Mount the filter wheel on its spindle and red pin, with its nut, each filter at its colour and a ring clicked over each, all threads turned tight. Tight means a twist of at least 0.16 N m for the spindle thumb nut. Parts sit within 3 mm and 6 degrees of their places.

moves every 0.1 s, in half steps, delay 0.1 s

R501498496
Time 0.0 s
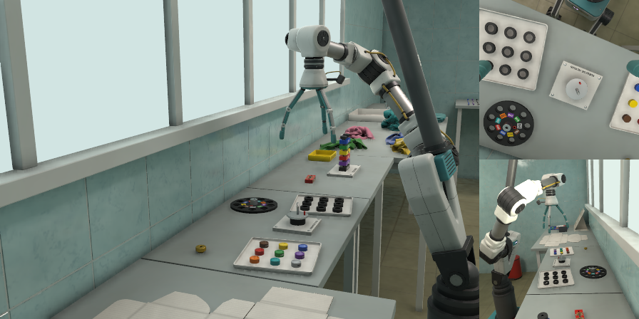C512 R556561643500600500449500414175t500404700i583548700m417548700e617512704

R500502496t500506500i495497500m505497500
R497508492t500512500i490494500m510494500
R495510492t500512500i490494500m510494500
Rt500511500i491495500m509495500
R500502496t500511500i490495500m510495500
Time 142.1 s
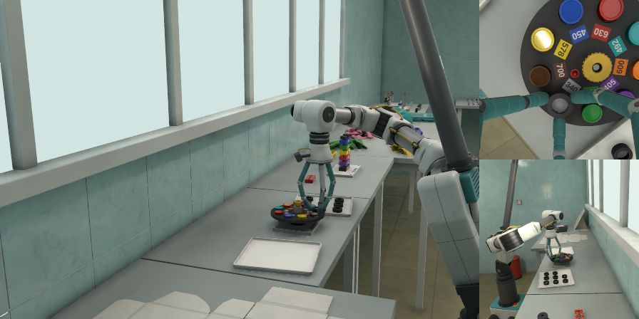C512 R559615630500600500495500600028t500479699i519511699m484509699e624558688

Rt500498500i501501500m499501500
Rt500498500i501501500m498501500
Ri501501500
hold
Rt500501500
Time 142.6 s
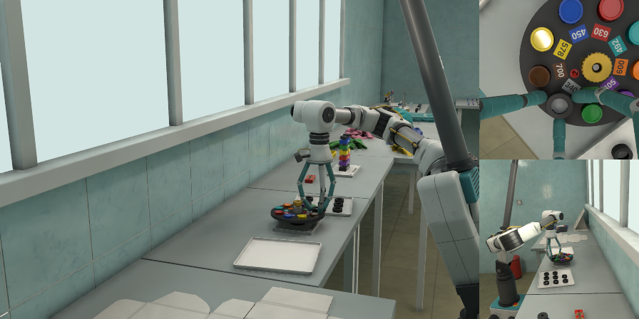C512 R559615630500600500495500600033t500477699i521512699m483510699e624558688

Ri500499500
R500496496
R500494496
R500490496m499501500
R499484497t500498500i500501500m497502500
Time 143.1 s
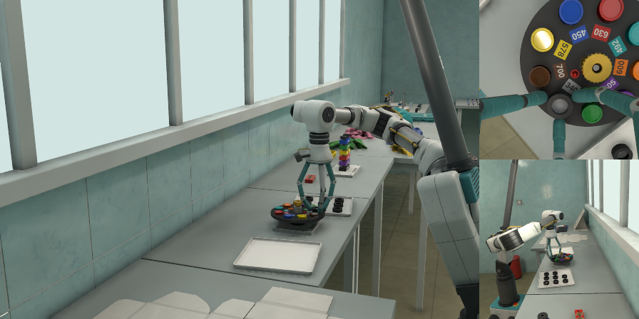C512 R559615630500600500495500600033t500477699i521512699m482511699e623558688

R499478497t500501500i498499500m502499500
R499478497t500507500i493496500m504498500
R500482496t500509500i492495500m504498500
Rt500503500i496498500m504498500
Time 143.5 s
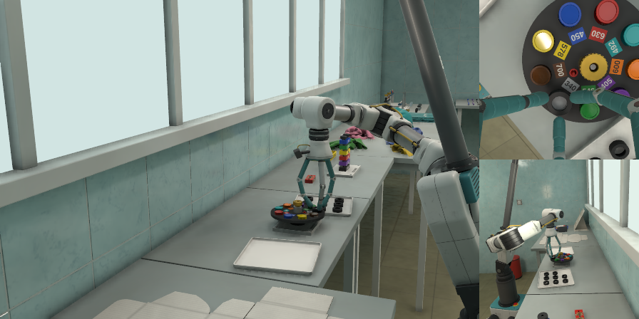C512 R558612630500600500495500600026t500481699i517510699m483510699e623557688

Rt500503500i497498500m504498500
R501498498t500501500i498499499m502498499
Rt500507498i491495497m507495497
Rt500499500i499500500m501499500
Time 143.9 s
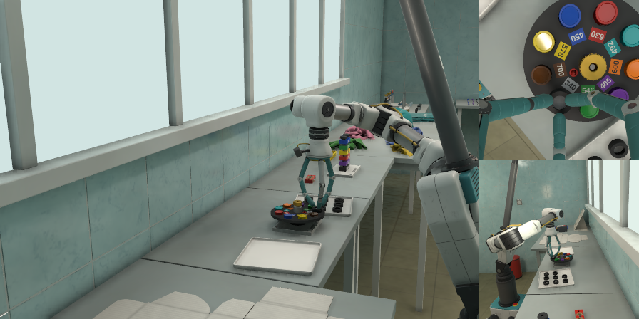C512 R558611630500600500495500600017t500485699i512507699m487508699e623557688

Rt500504499i494497498m507496498
Rt500498502i504502502m497502502
Rt500502499i497498499m503499499
R500500496t500497501i504502502m496503502
R500502496i503502501
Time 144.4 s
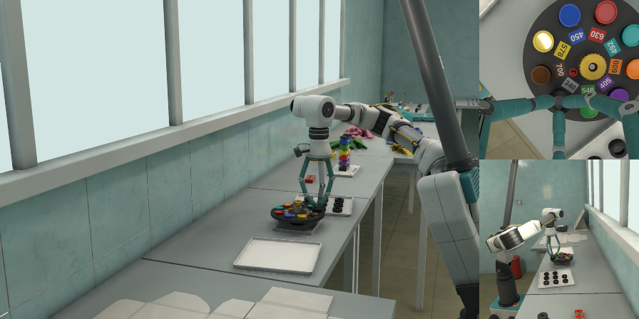C512 R558611630500600500495500600010t500487699i509505698m490505698e623557688

R500508496
R501514498t500496501i505503501m496502501
R501520498m496502500
R501526498t500497500i505503501m495502501
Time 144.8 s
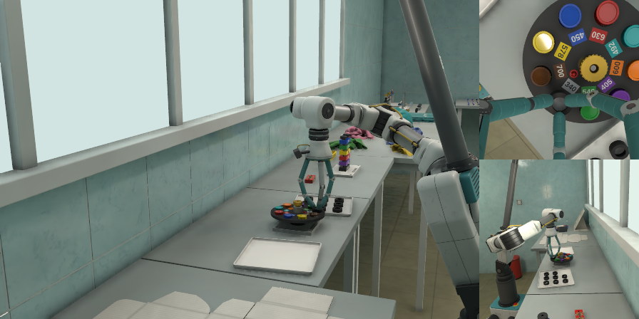C512 R558612630500600500495500600016t500485699i512507699m488507699e623557688

R499530497m494503502
R501534498i506503503m494503503
Ri507504503m493504503
Ri506503503m494503503
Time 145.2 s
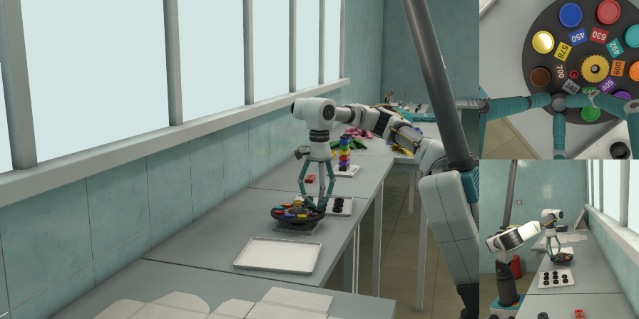C512 R558613629499600500495500600018t500482699i512507697m487507697e623558688

Rt500505499i499499502m501499502
Rt500507498i496498501m504498501
hold
Ri495497501m504497501
R500524500t500506498i494496500m506496500
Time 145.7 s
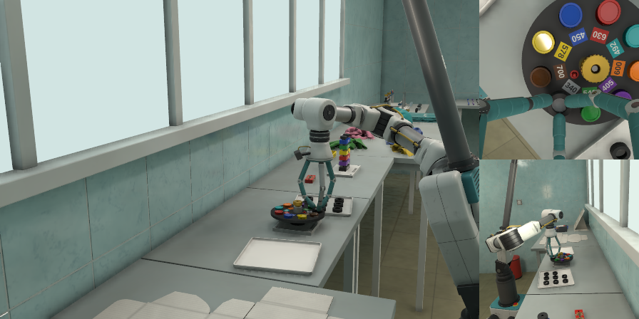C512 R558613629499600500495499600017t500484698i512507696m488507696e623558688

R501502498t500507498i493496500m507496500e504496500
R501476498t500507498i494496499m507496499
R502462505t500508498i493496499m508495499
R507456516m505497498
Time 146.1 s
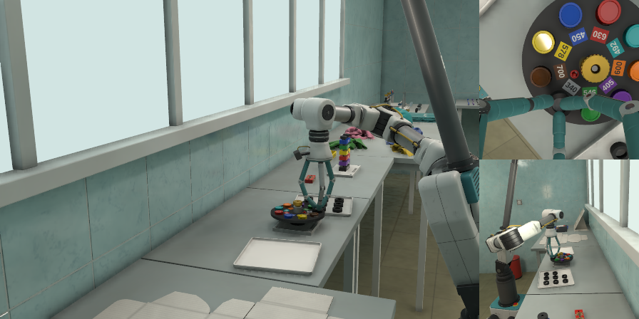C512 R558613630500600500495500600005t500489697i506503695m493504695e623557688

R514468546t500497501i502502501m499501501
R520486576t500487503i512508503m489507503
R523504601t500481503i518511504m482511504
R526518609t500485502i516509503e579532524
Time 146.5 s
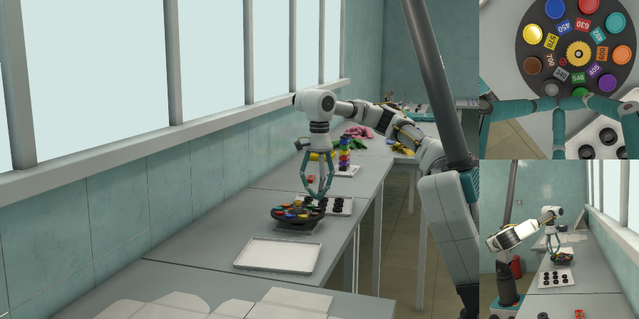C512 R559608634500600500495500600003t500490697i506503696m494503696e628556689

R525530611e582532521
R527538607
R523544595
R520550576
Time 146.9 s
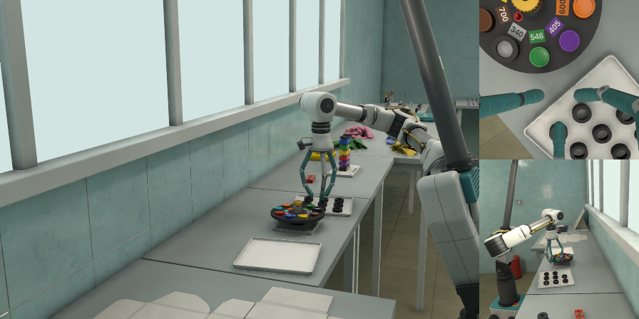C512 R564612656500600499495501600042t500473699i524514699m477513699e642562693

R511546549
R506534524
R502518505
hold
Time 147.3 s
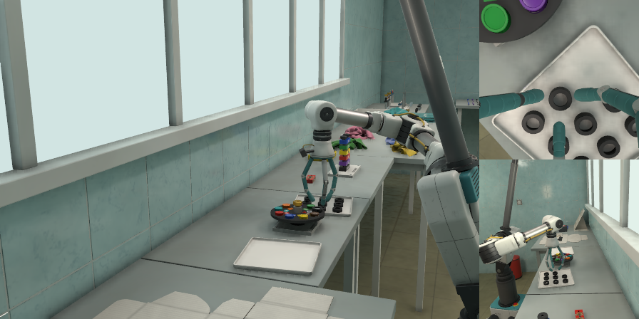C512 R567620667500600499495501600042t500473699i524514699m477514699e649567694

hold
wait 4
R499498497
hold
hold
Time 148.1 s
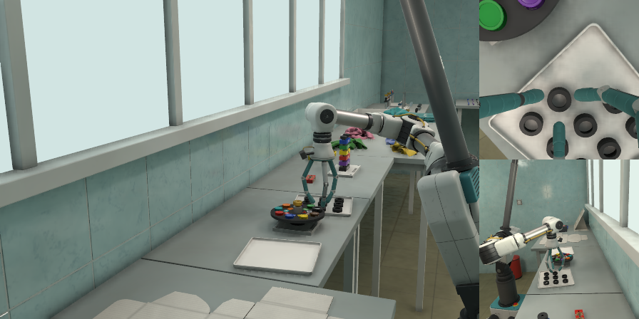C512 R567621667500600500495500600042t500473699i524514699m477514699e649567694

hold
R501508496
R501518496
R501524496
R501522498t500502500i498499500m502499500
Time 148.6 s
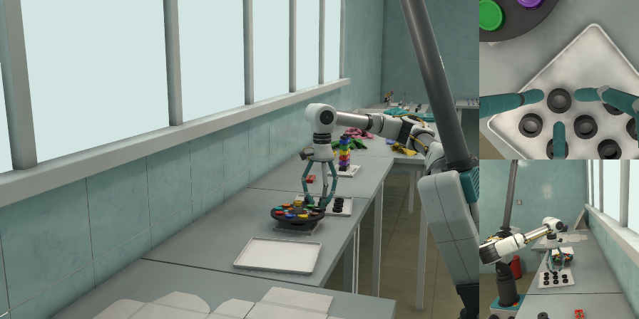C512 R567622667500600500495500600042t500473699i524514699m477514699e649568694

R501516498t500504500i496498500m504498500
R501510498t500504500i496498500
Rt500504500i496498500m504498500
Rt500504500i496498500m503498500
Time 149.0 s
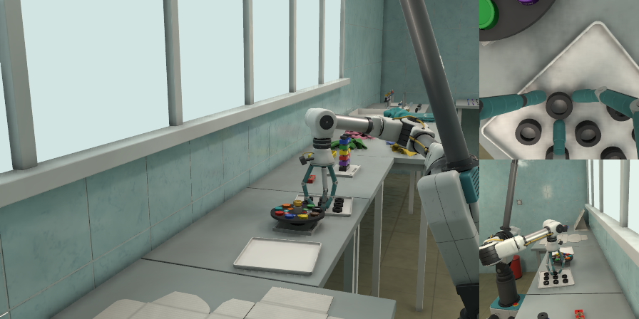C512 R567626667500600500495500600035t500476699i521512699m480512699e649569695

R501500496t500504500i496498500m503498500
Rt500499500i499500500m500499500
Rt500505498i492495497m508495497
Rt500512496i484490494m516491494
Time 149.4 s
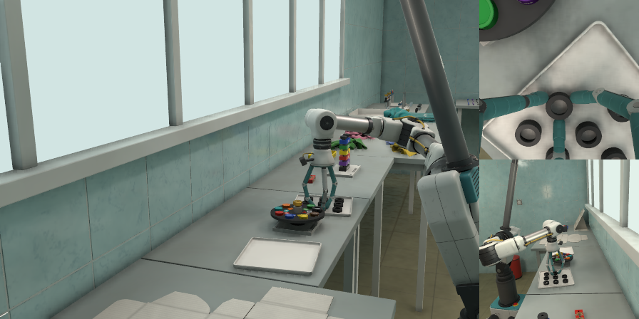C512 R567626667500600500495500600031t500478699i518511700m481511699e650569695

Rt500517494i480488492m521489492
R500496496t500516495
R497484492
R494468483500504500500t500514496m519487493
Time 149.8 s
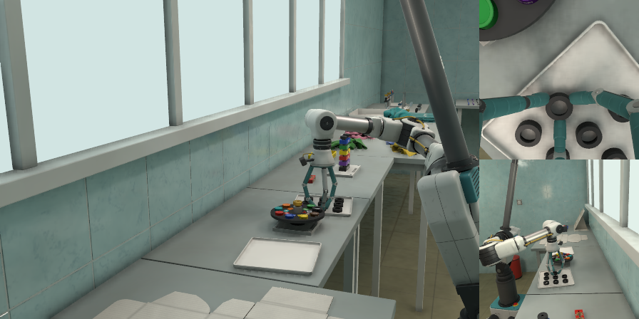C512 R567626667500600500495500600027t500481698i517510699m483511699e650570695

R484446457500520500500i480488493
R475430432500540500500e446462490
R464424411500564500500e429448483
R459428400501580498500
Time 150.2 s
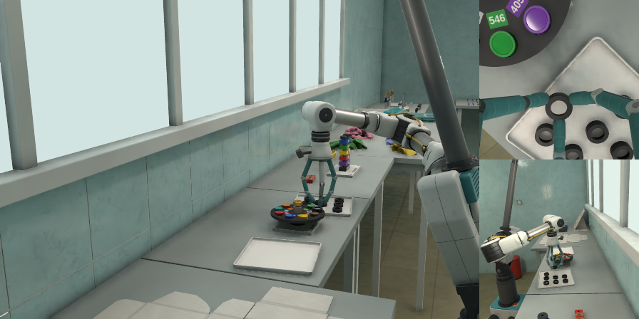C512 R563618659500600500509500600027t500480698i516510699m483510699e645566694

R462444399500578500500
R464464406500566500500
R474488430500542500500
R484506457
